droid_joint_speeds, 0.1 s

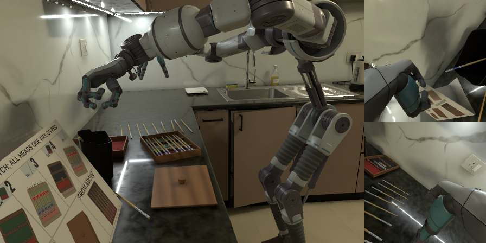R joints 74 65 -40 121 -124 82 -135, 677 -332 1066, 0 0 -100, 100 0 0, 119, tips 21 -14 152, 30 130 154, 6 130 154. L joints 130 44 -119 86 39 -74 49, 908 449 1083, 5 71 -71, -99 -8 -15, 2, tips 24 -42 133, 27 -75 136, 9 -54 92. Torso joints 470. Base. Camera 814 1361 1284, -16 -95 -28, -98 18 -4

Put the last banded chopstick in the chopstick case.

[0.00, -0.01, 0.00, -0.01, 0.00, 0.00, 0.00, 0.00, 0.000, 0.000, 0.000, 0.000, 0.000, 0.000, 0.000, 0.000, 0.000, -0.17, -0.29, 0.09, -0.37, 0.30, -0.18, -0.07, 0.98, 0.000, 0.000, 0.000, 0.000, 0.000, 0.000, 0.000, 0.000, 0.000, 0.000, 0.000, 0.000, 0.00]
